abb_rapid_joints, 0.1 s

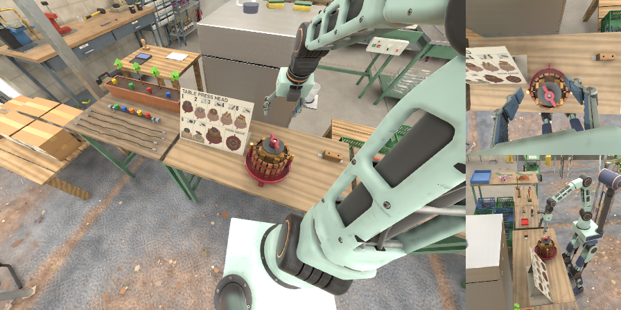R joints 14 7 18 114 -4 44 4, 502 24 1130, 28 1 -96, 3 -100 0, 100. Torso joints 416. Base. Camera -10 145 1541, 56 8 -82, 14 -99 0
MoveAbsJ [14.1,6.8,18.5,113.7,-4.0,43.6,4.5], vmax, fine, tool0;
g_MoveTo 100.3;
Set_torso [415.9];
Set_base [0.0,0.0,0.0];

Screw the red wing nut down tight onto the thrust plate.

MoveAbsJ [14.8,6.1,18.6,113.8,-2.5,42.7,1.4], vmax, fine, tool0;
Set_base [-0.2,-0.1,0.0];
